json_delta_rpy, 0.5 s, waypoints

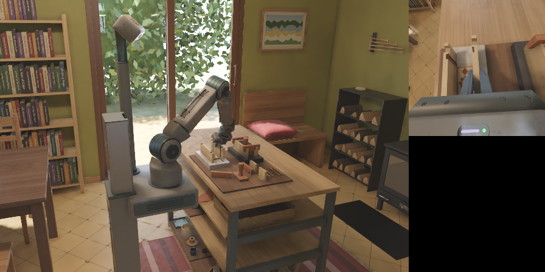R 479 439 113, 0 65 -76, 100 1 0, 12. Base. Camera -319 -1431 863, 34 88 -32, 94 -35 1

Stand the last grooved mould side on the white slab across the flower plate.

{"arm": {"position": {"x": -2.0, "y": 1.1, "z": -8.3}, "rotation": {"roll": 0.6, "pitch": 0.1, "yaw": 0.0}, "grip": 0.00}}
